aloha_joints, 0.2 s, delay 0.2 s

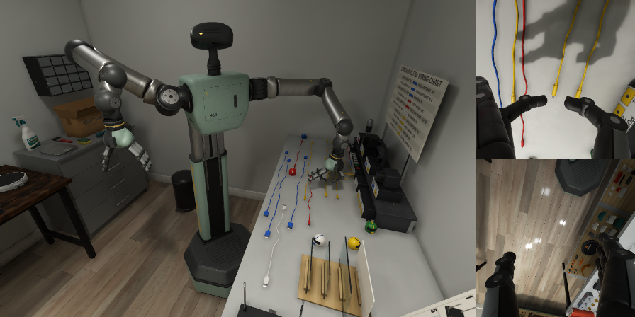R joints 32 130 -26 136 -72 31 56, 269 -469 367, 0 0 -100, 42 91 0, 126, tips 0 -75 145, 23 74 147, 0 74 147, -23 74 147. L joints 95 66 -124 94 -62 4 -15, 449 447 77, -7 -6 -100, 67 73 -9, 24, tips 0 22 129, 23 -101 130, 0 -20 131, -23 -101 130. Torso joints 815. Base. Camera 1088 -478 764, -77 44 -46, 51 86 -2
[1.657, 1.157, -2.166, 1.646, -1.086, 0.078, -0.268, 0.19, 0.000, 0.022, 0.129, 0.023, -0.101, 0.130, 0.000, -0.020, 0.131, -0.023, -0.101, 0.130, 0.553, 2.275, -0.461, 2.375, -1.252, 0.542, 0.976, 1.00, 0.000, -0.075, 0.145, 0.023, 0.074, 0.147, 0.000, 0.074, 0.147, -0.023, 0.074, 0.147, 0.815, 0.000, 0.000, 0.000]

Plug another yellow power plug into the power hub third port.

[1.551, 1.075, -2.172, 1.602, -0.984, 0.022, -0.338, 0.19, 0.000, 0.022, 0.128, 0.023, -0.103, 0.129, 0.000, -0.020, 0.131, -0.023, -0.102, 0.130, 0.555, 2.276, -0.460, 2.375, -1.252, 0.543, 0.975, 1.00, 0.000, -0.075, 0.145, 0.023, 0.074, 0.147, 0.000, 0.074, 0.147, -0.023, 0.074, 0.147, 0.815, 0.000, 0.000, 0.000]
